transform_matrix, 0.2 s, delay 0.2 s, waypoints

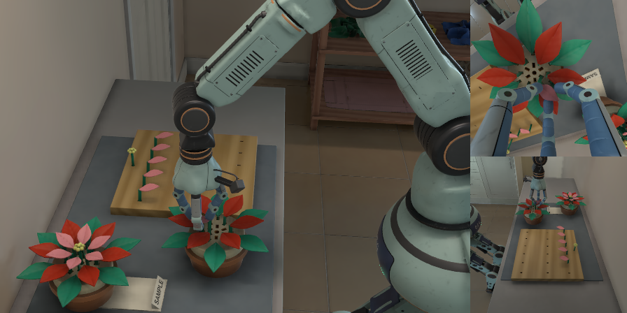R 439 80 141, -3 -1 -100, 85 53 -3, 23, tips 0 -20 147, 17 9 147, -17 9 147. Base. Camera 318 1021 976, 5 -81 -59, -100 -7 2
matrix: -0.527 0.849 -0.032 0.439 0.850 0.527 -0.005 0.080 0.012 -0.030 -0.999 0.141; gripper: 0.023; thumb: 0.000 -0.020 0.147; index: 0.017 0.009 0.147; middle: -0.017 0.009 0.147
base: 0.000 0.000 0.000

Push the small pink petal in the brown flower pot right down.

matrix: -0.527 0.850 -0.015 0.439 0.850 0.527 0.003 0.080 0.011 -0.012 -1.000 0.135; gripper: 0.021; thumb: 0.000 -0.021 0.148; index: 0.016 0.010 0.146; middle: -0.015 0.008 0.146
base: -0.001 0.000 0.000
